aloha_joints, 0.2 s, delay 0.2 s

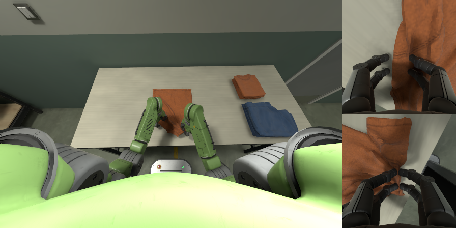R joints -19 -28 36 103 123 144 -59, 344 -106 77, -1 1 -100, -94 -35 0, 0, tips 18 -10 143, 18 6 142, -18 7 143, -18 -9 143. L joints -17 -10 27 84 139 122 -67, 434 83 19, 4 -3 -100, 74 -68 4, 42, tips 19 28 146, 18 -29 147, -18 -29 147, -18 29 146. Torso joints 777. Base. Head 0 63. Camera 95 0 804, 45 0 -89, 0 -100 0
[-0.303, -0.171, 0.464, 1.474, 2.417, 2.137, -1.175, 0.33, 0.019, 0.028, 0.146, 0.018, -0.029, 0.147, -0.018, -0.029, 0.147, -0.018, 0.029, 0.146, -0.330, -0.486, 0.630, 1.793, 2.148, 2.520, -1.023, 0.00, 0.018, -0.010, 0.143, 0.018, 0.006, 0.142, -0.018, 0.007, 0.143, -0.018, -0.009, 0.143, 0.777, 0.000, 0.000, 0.000, -0.001, 1.098]

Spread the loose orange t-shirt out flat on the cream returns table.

[-0.303, -0.167, 0.452, 1.468, 2.430, 2.117, -1.163, 0.33, 0.019, 0.029, 0.146, 0.018, -0.028, 0.147, -0.018, -0.029, 0.146, -0.018, 0.029, 0.146, -0.330, -0.486, 0.630, 1.792, 2.148, 2.521, -1.023, 0.00, 0.018, 0.014, 0.129, 0.018, -0.027, 0.120, -0.018, -0.028, 0.119, -0.018, 0.027, 0.119, 0.777, 0.000, 0.000, 0.000, -0.001, 1.098]
